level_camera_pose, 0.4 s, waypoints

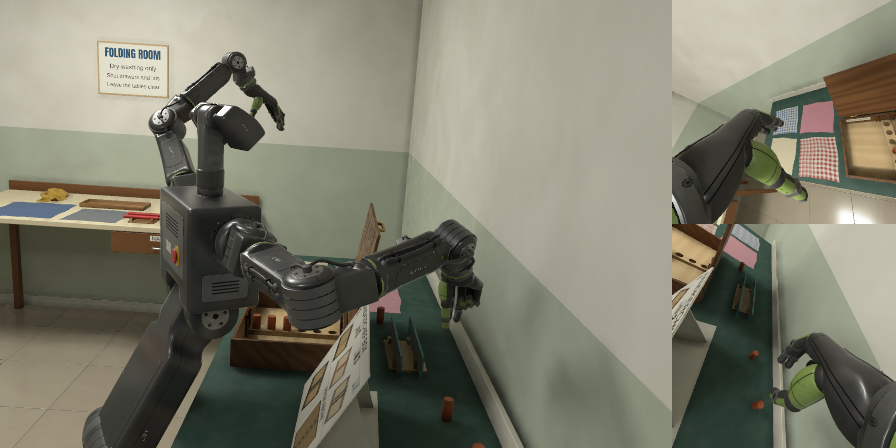R 265 455 1132, 1 100 1, 43 -1 90, 40, tips 15 19 124, 24 74 125, 6 74 125, -10 41 66, -21 39 59. L -224 141 1930, 0 100 0, -88 0 -48, 96, tips 15 12 123, 21 -106 124, 4 -106 125, -13 -107 122, -28 -104 102. Base. Camera 777, 1 23 97, 100 -6 0
R566614533501600501543499590040t500500500i500500500m500500500r500500500l500500500 L444535733500600500412500452096t500500500i500500500m500500500r500500500l500500500 B500500500

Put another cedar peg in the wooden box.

R580618522501600501542499591040i500501500
